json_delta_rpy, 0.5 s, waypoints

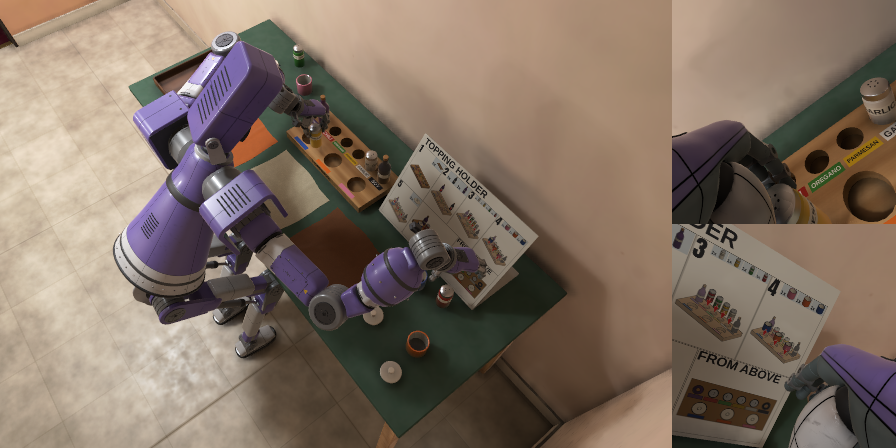R 436 -607 188, 0 0 -100, 92 -39 0, 96, tips 15 -12 123, 21 106 124, 4 106 125, -13 107 122. L 466 41 128, 0 1 -100, -100 1 0, 32, tips 15 -22 124, 24 -69 125, 6 -70 125, -10 -43 56. Base. Camera -140 -892 1367, 31 42 -85, 80 -60 -1

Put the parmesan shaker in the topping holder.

{"right": {"position": {"x": -0.3, "y": 0.0, "z": 0.0}, "rotation": {"roll": 0.2, "pitch": 0.0, "yaw": 0.0}, "thumb": {"thumb_x": -0.1, "thumb_y": 0.1, "thumb_z": 0.0}}, "left": {"position": {"x": 38.4, "y": -63.6, "z": -1.3}, "rotation": {"roll": -0.4, "pitch": -0.2, "yaw": -2.1}, "grip": 0.18, "thumb": {"thumb_x": 1.4, "thumb_y": -21.2, "thumb_z": -5.3}, "index": {"index_x": -1.4, "index_y": 10.0, "index_z": -2.0}, "middle": {"middle_x": -0.2, "middle_y": 10.4, "middle_z": -3.3}, "ring": {"ring_x": 0.0, "ring_y": 0.0, "ring_z": -0.1}}, "base": {"forward": -0.2, "left": -0.1, "turn_left": 0.0}}
